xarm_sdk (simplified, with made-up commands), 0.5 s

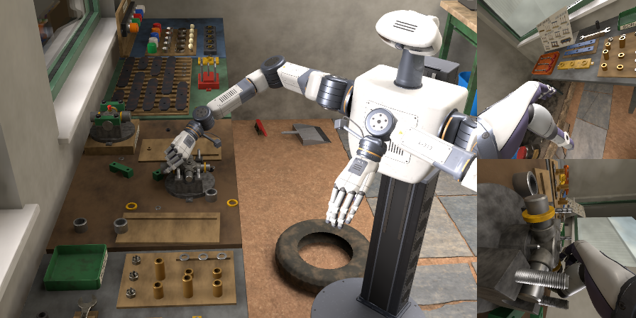R 411 -664 76, 59 -46 -66, 70 70 13, 21, tips 16 22 124, 16 71 125, 7 44 63, -10 42 56, -22 41 51. L 476 73 302, 0 0 -100, -100 0 0, 96, tips 15 12 123, 21 -106 124, 4 -106 125, -13 -107 122, -28 -104 102. Base. Camera 1434 564 1085, -64 -56 -52, -66 75 1
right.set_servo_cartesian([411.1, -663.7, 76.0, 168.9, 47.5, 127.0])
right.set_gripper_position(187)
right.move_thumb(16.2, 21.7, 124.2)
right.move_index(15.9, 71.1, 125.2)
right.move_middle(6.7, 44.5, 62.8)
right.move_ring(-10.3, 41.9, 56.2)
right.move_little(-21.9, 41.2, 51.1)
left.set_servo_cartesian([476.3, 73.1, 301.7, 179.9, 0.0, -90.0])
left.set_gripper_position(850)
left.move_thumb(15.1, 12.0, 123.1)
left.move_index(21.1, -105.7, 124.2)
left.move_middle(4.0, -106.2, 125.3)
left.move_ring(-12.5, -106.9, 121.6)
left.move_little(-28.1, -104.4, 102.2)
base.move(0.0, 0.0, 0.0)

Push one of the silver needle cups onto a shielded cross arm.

right.set_servo_cartesian([404.2, -656.9, 77.4, 168.9, 47.5, 127.0])
right.set_gripper_position(53)
right.move_thumb(20.2, 61.9, 108.1)
right.move_index(21.2, 31.5, 107.6)
right.move_middle(6.7, 44.5, 62.7)
right.move_ring(-10.5, 42.1, 56.0)
right.move_little(-21.2, 40.4, 51.8)
left.set_servo_cartesian([475.8, 73.3, 302.0, 180.0, 0.0, -90.0])
base.move(0.1, -0.1, 0.0)
